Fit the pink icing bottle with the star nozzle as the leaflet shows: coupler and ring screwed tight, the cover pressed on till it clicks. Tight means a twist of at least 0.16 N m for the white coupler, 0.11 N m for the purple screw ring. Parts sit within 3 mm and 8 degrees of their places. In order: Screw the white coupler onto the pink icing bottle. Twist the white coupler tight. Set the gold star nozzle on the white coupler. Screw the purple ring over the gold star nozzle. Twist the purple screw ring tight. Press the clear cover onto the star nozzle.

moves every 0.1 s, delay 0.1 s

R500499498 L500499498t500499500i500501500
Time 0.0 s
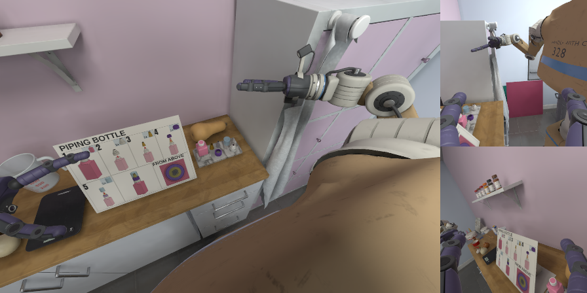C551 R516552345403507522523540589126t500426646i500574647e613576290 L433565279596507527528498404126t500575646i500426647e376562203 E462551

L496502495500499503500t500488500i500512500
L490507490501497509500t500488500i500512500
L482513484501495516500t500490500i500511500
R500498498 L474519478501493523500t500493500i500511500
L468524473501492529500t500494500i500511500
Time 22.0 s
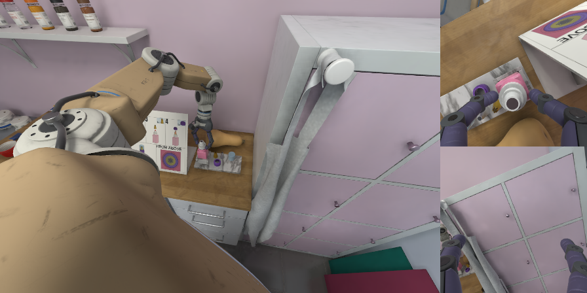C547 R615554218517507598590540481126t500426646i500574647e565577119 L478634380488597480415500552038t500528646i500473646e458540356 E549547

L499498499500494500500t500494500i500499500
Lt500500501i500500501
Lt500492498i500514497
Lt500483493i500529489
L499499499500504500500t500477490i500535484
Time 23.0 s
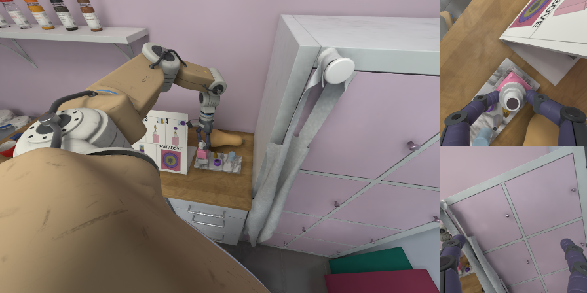C547 R615554218517507598590540481126t500426646i500574647e565577119 L478634380480597490456500590030t500523645i500476646e459538356 E549547

L500499497500559500500
L499499497500559500500e486494500
L499499498500559500500e478499500
L499499498500557500500e472504499
L498499497500559500500e468507498
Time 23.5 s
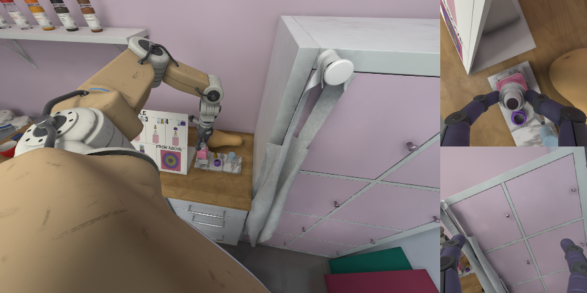C547 R615554218517507598590540481126t500426646i500574647e565577119 L478635380482597513559500581030t500523645i500476646e452535356 E549547

L498499498500559499500
L498499499500556499500t500483494i500527490
L499499499500534500500t500494498i500510497
L500499499500513500500t500501500i500499500
Lt500503500i500497500
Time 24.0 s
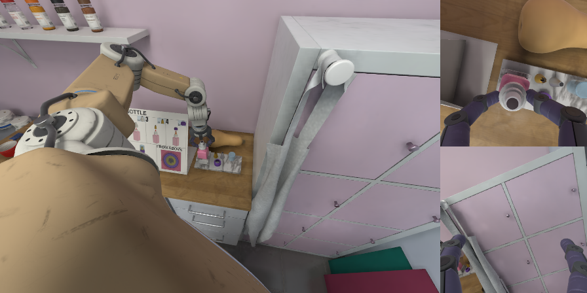C547 R616554218517507598590540481126t500426646i500574647e566578119 L479635380498597523600500509031t500523646i500475646e437537354 E549547

Lt500505500i500496500
hold
L498499499
Lt500501500
L499498499500496500500t500501500
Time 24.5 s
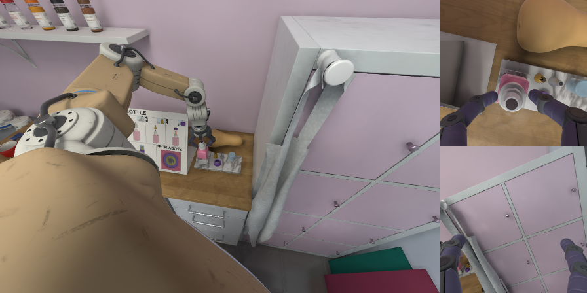C547 R615554218517507598590540481126t500426646i500574647e565577119 L478635380498597522600500508041t500528646i500471646e436537354 E549547

L500498500500475500500t500502500
L501498500500453500500
L501498500500442500500
L501498501500440500500
L500499501500441501500
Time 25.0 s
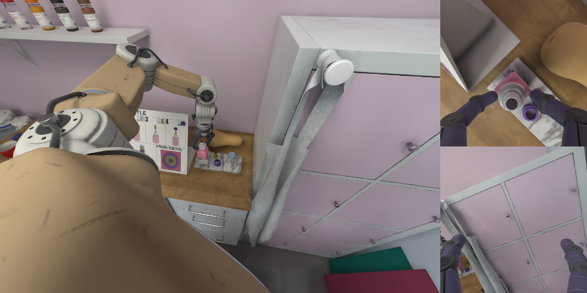C547 R616555218517507598590540481126t500426646i500574647e565577119 L478635380485598516572500569043t500530646i500470646e445538355 E549547

L499499500500440501500e528503501
L499499500500440500500e524500501
L499498501500439500500e520500499
L498498501500440500500
L498498501500441500500e509504501
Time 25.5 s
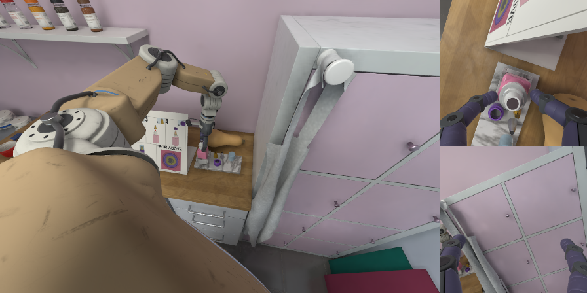C547 R615554218517507598590540481126t500426646i500574647e565578119 L478635380479597493470500595043t500531646i500470646e457539356 E549547

L497499500500447500500
L498498500500456500500
L498499499500471500500t500497500i500505499
L498499499500484500500t500496500i500504500
L499499499500494500500i500501500
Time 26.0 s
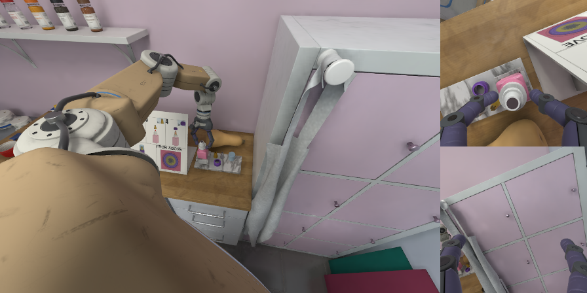C547 R615554218517507598590540481126t500426646i500574647e565577119 L478635380490597480412500547039t500529646i500473646e457542356 E549547

L499499499t500492498i500512497
Lt500484495i500525492
Lt500478492i500534486
Li500532486
L499499499500504500500t500477491i500532486
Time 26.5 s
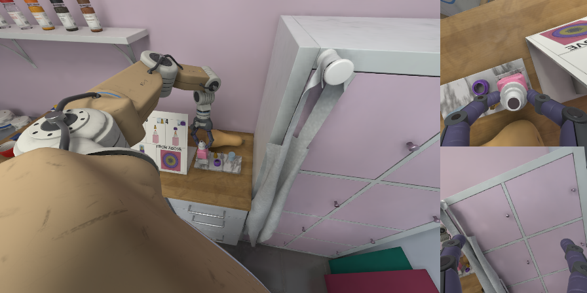C547 R615554218517507598590540481126t500426646i500574647e565577119 L478635380490597480410500544030t500524645i500477645e457542356 E549547

L500499499500524500500e508493499
Re502500501 L500499499501546500500
L500499498500556500500
L501500498500558500500
L500499498500558500500
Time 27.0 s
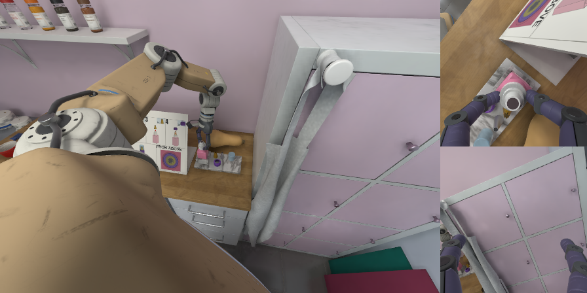C547 R615554218517507598590540481126t500426646i500574647e565578119 L478635380479597490457500590030t500523645i500477645e459538356 E549547

L499499498500558500500e488495501
L499500498500558499500e482500500
L499500498500558499500e476501500
L499499498500559500500e472503499
L499500498500559500500
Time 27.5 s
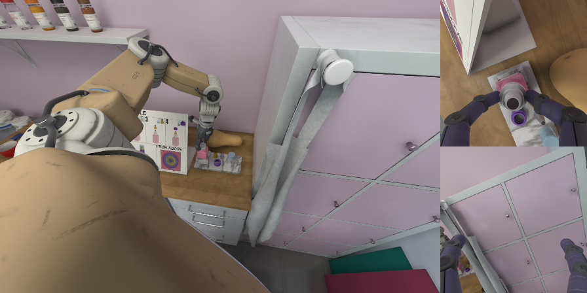C547 R615554218517507598590540482126t500426646i500574647e565578119 L478635380482597513560500580030t500523645i500477646e452536356 E549547

L498500498500558500500e465506496
L498499499500554499500t500484494i500526490
L498499499500535499500t500494499i500509498
L500499499500513500500t500501500i500499500
Lt500503500i500497500
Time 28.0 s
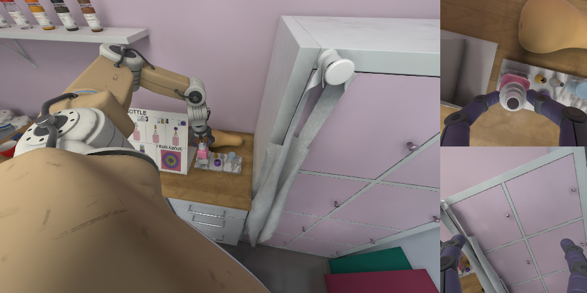C547 R616554218517507598590540481126t500426646i500574647e566578119 L478635380498597523600500509031t500524645i500476646e436537354 E549547

L500500500500500500500t500503500i500497500
Lt500503500
L498499499
hold
L499498499500496500500
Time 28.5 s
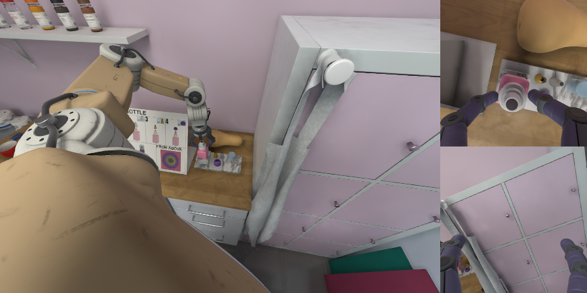C547 R615554218517507598590540481126t500426646i500574647e566578119 L478635380498597523600500508039t500528645i500472646e436538354 E549547

L500498499500476500500t500502500i500499500
L501498500500453500500t500502501
L501498501500441500500
L501498501500440500500i500499501
L500498501500440500500t500501500e529503503
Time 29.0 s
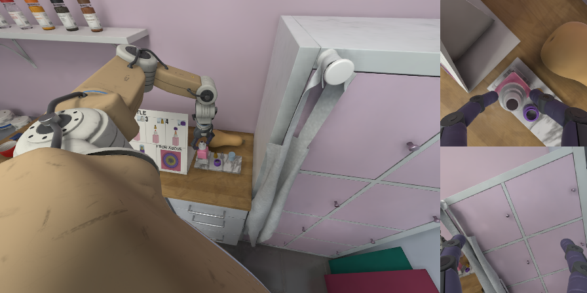C547 R616554218517507598590540481126t500426646i500574647e565578119 L478635380485598516572500569042t500530646i500471646e445538355 E549547

L499499500500440500500
L499499501500439501500e526501500
Re501499500 L499499500500441501500e522499500
L499497501500439500500
L498498501500441500500e509505499
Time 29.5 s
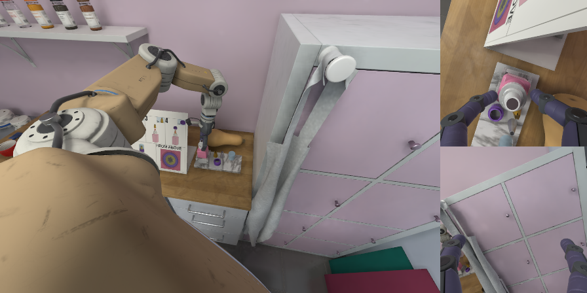C547 R615554218517507598590540481126t500426646i500574647e566578119 L478635380479597493470500595044t500531646i500470647e457540356 E549547

L496500500500448500500
L498499500500456500500t500494500i500506500
L498499499500471500500t500489500e497503500
L498498499500484500500t500493500i500506500
L499498499500494500500t500499500i500502499
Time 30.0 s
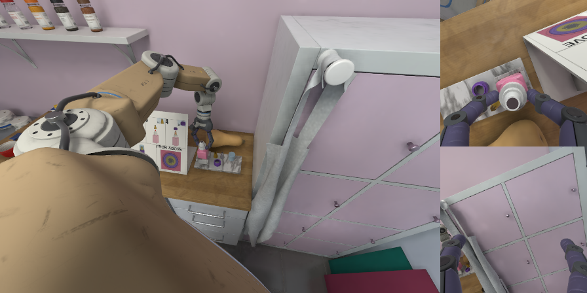C547 R615554218517507598590540481126t500426646i500574647e565578119 L478635380489597480412500547034t500524646i500474647e457542356 E549547

Lt500492497i500516495
Lt500483493i500528489
Lt500476490i500536484
hold
Li500535484
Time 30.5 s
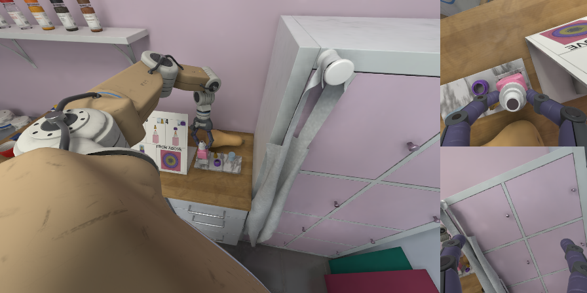C547 R615554218517507598590540481126t500426646i500574647e565578119 L478635380490597479410500544030t500523646i500476646e457542356 E549547

Lt500482493i500527489
L499497499t500489496i500518494
Lt500489497i500517495
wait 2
L500499498501514500500
L500499498501530500500
L501499498500546500500e510490500
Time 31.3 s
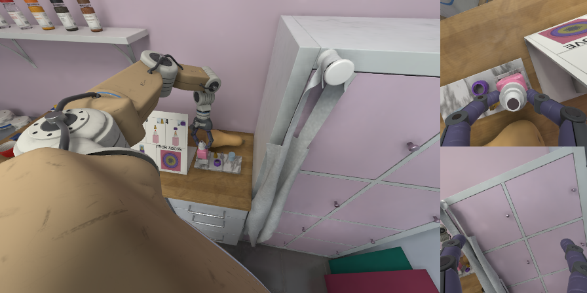C547 R615554218517507598590540481126t500426646i500574647e565578119 L478635380489597481414500551031t500524646i500476647e457542356 E549547

L501499498500555500500
L501498498500560500500t500488496i500518494
L500498497500561500500t500485495i500521493
L500499497500561500500t500483494i500525491
L500499497500559500500t500481493i500528489e481498501
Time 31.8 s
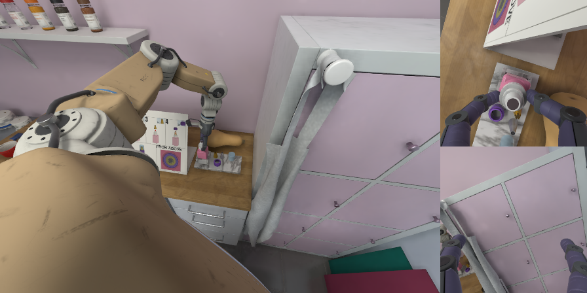C547 R615554218517507598590540481126t500426646i500574647e565578119 L478635380478597499494500600031t500524646i500476647e457536356 E549547

L499498497500552500500t500479492i500530487
L499498498500543500500t500477490i500533485
L499498498500533500500t500478491e482503499
L499498498500524500500t500481492i500529488
L500498499500498500500t500480492e504499500
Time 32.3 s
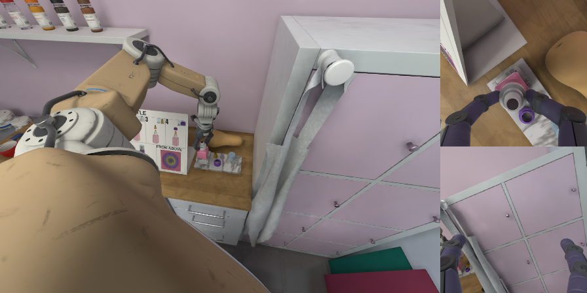C547 R615554218517507598590540481126t500426646i500574647e565578119 L478635380484597517573500568030t500523646i500476646e448536356 E549547

hold
hold
hold
hold
L499499499500507500500t500479491i500531486
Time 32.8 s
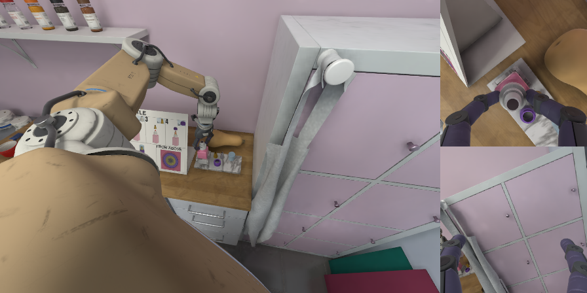C547 R615554218517507598590540481126t500426646i500574647e565578119 L478635380484597516572500570030t500523646i500476646e448536356 E549547

L499499499500514500500t500480492i500530487e490505500
L499498498500518500500t500484494i500524491
L499498498500517500500i500525491
L499498499500511500500t500481493i500528489
Lt500479492i500531487
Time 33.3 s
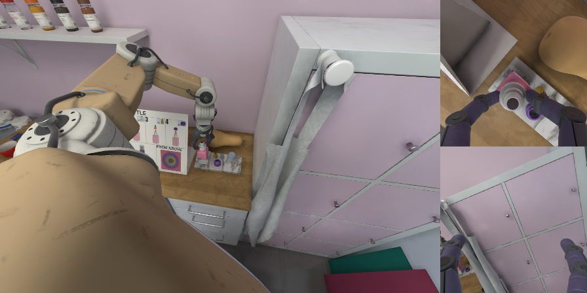C547 R615555218517507598590540481126t500426646i500574647e565578119 L478636379488597519585501552030t500523646i500476646e444537355 E549547

Lt500477491i500533485
hold
Lt500483493i500526490
Lt500494499i500509498
Lt500501500i500499500
Lt500503500i500497500
Lt500505500i500496500
Lt500507500i500494500
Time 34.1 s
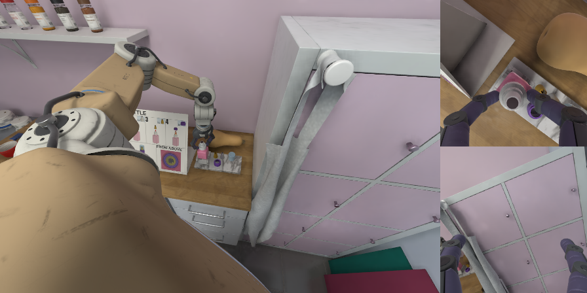C547 R615555218517507598590540481126t500426646i500574647e565578119 L478636380488597520587501549035t500526646i500474647e444537355 E549547

Lt500505500
Li500497500
L499497499
L499490499501499500500
L500482499501497500500t500495500i500505500
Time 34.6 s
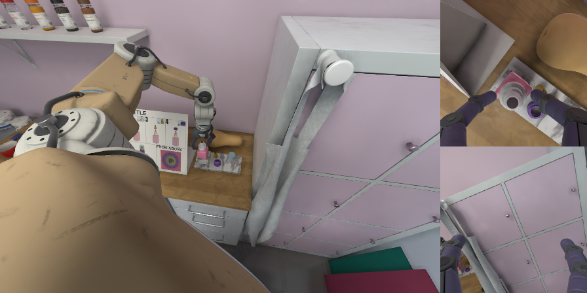C547 R615555218517507598590540481126t500426646i500574647e565578119 L478635380488597520587501549046t500532646i500469647e444537355 E549547

L501474499500493500500
L503469500500489501500t500495500i500505500
L511474502500488501500t500495500i500506500
L520483505501488501500t500497499i500505499
L525501506501487502500t500491498i500514496
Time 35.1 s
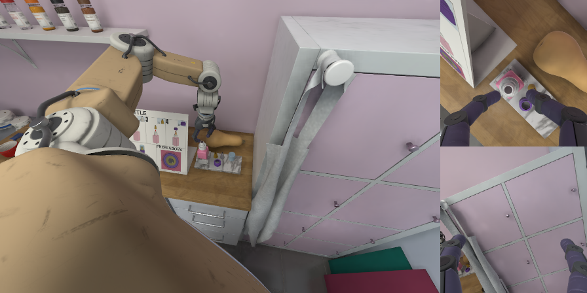C547 R616555218517507598590540481126t500426646i500574647e565578119 L482622381485597519578500562032t500524646i500476647e446532355 E549547

L527517507502486502500t500497500i500505499
L524530506502484502500t500493499i500509498
L516537504502483502500t500504501i500494502
L509538502503485502500t500504501
L504532500503488501500
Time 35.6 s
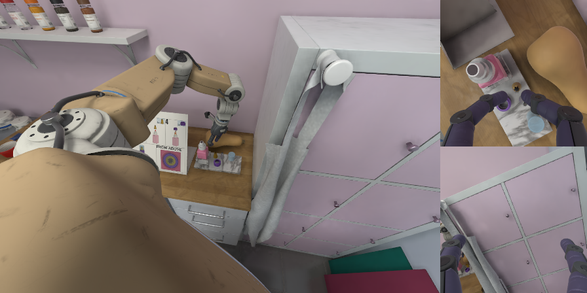C547 R615555218517507598590540481126t500426646i500574647e565578119 L493636384476596515557502582021t500520645i500482645e467539355 E549547

L501525499502492500500
L500518500502496500500
L499509500
hold
hold
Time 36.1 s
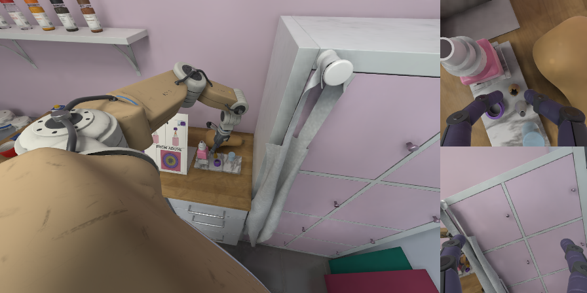C547 R615555218517507598590540481126t500426646i500574647e565578119 L494646384473595515549500587028t500522646i500478646e475548352 E549547

hold
hold
hold
L498500500
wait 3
L499504499500499500500
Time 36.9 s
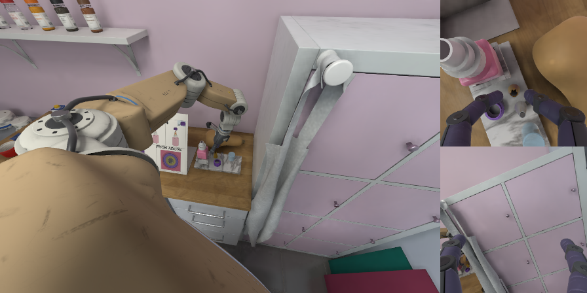C547 R615555218517507598590540481126t500426646i500574647e565578119 L494646384473595516549500587028t500522646i500478646e475548352 E549547

L499511499
L499516499
L500518500
L499516500
L499513499t500495500i500505500
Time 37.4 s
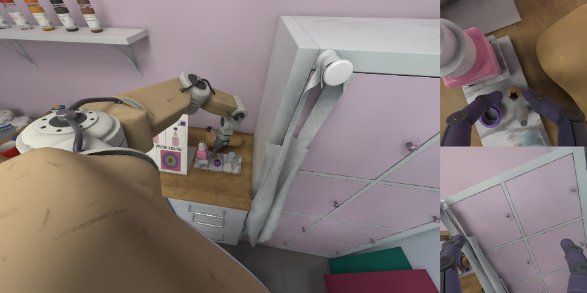C547 R615555218517507598590540481126t500426646i500574647e565578119 L494654384473595515548500588028t500522646i500478646e477553351 E549547

L499508499
Lt500495500i500505500
L499500499t500495500i500505500
Lt500498499i500503499
Lt500491497i500513495
Lt500485493i500522490
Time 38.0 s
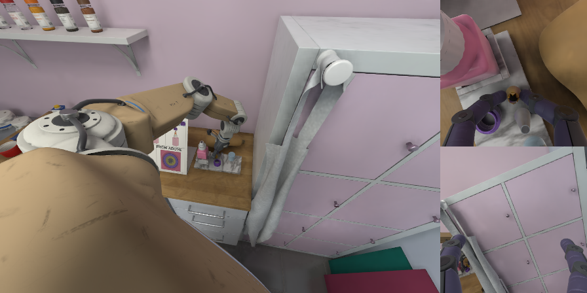C547 R615555218517507598590540481126t500426646i500574647e565578119 L494657384473595515548500588016t500516646i500483647e479556349 E549547

L499497500t500485493i500522490
L499490500t500485494
L499480499499502500500t500486494i500521491
L498469499499508499500
L497459499499516499500t500487494i500520491e478464512
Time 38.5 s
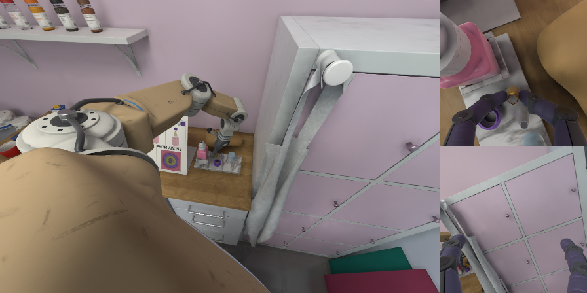C547 R615555218517507598590540481126t500426646i500574647e565578119 L494653384473595515549500587012t500514645i500485646e477553351 E549547

L494452498499522499500t500487495
L490447496499525500500
L484450495499524500500
L477456493500524500500
L472469492500520501500t500488495i500519492
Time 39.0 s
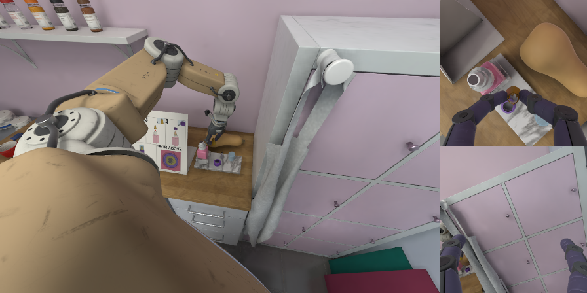C547 R615554218517507598590540482126t500426646i500574647e565578119 L490629383482596523578499562013t500515646i500485646e459534356 E549547

L471481492500517501500i500518493
L476495494500513501500
L483503495500510501500
L491503497500505501500
Lt500489495i500517493
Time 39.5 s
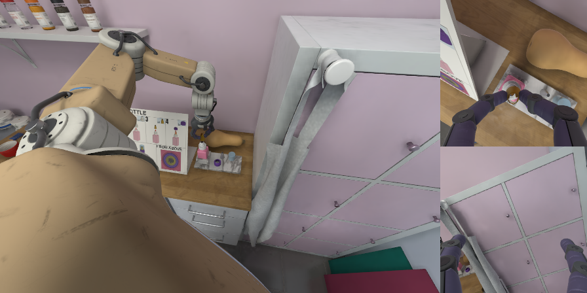C547 R616554218517507598590540481126t500426646i500574647e566578119 L479621380489595528593499537013t500515646i500485646e440531354 E549547

L499499499
Li500516493
L499500499t500489496
L499504499
L500508500
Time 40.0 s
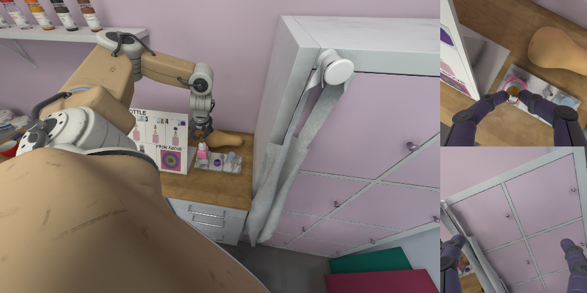C547 R615554218517507598590540481126t500426646i500574647e565578119 L478622379489595528593500536013t500515645i500485646e439531354 E549547

L500510500
L500510499
L499507499
L499505499t500492497i500512496
Lt500497499i500504499
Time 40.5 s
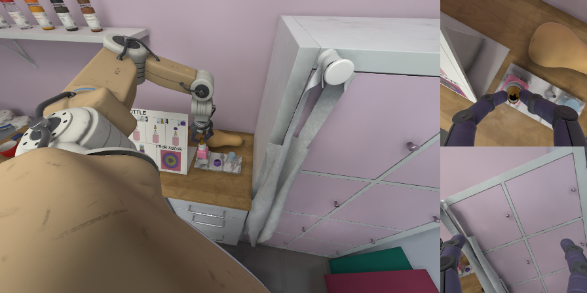C547 R615554218517507598590540481126t500426646i500574647e565578119 L478627379489595528593500536013t500515646i500485646e441533355 E549547

Lt500501500i500499500
Lt500503500i500497500
Lt500505500i500496500
Lt500509500i500492500
Lt500506500i500494500
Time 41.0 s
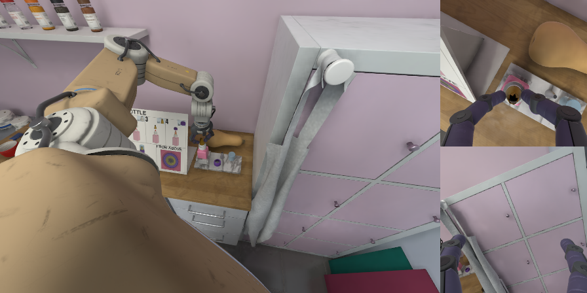C547 R616554218517507598590540481126t500426646i500574647e565578119 L478628380489595528593500536022t500520646i500481646e441533355 E549547

hold
hold
hold
L499490499500497499500t500509500i500491500
L500481499499493498500
L501477499498485497500
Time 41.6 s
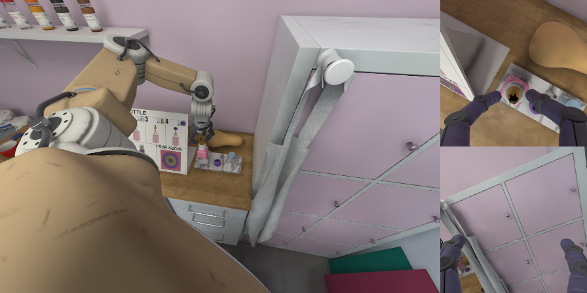C547 R615554218517507598590540481126t500426646i500574647e565578119 L478626379489595528593500537035t500526646i500474646e440533355 E549547

L504479498497476496500
L514489494497469496500e523492503
L524503490497465496500e536496504
L531516488497459496500e545504504
L531525487496453497500e547509502
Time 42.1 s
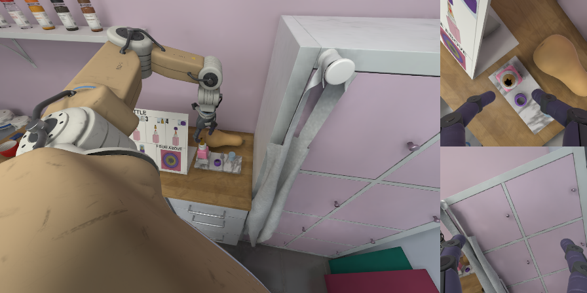C547 R616554218517507598590540481126t500426646i500574647e566577119 L484620377486597518567496574049t500533646i500467646e448529355 E549547

L525532490497451498500
L517536493498453500500
L510535495498458501500
L505531498499465502500
L501525500500476502500
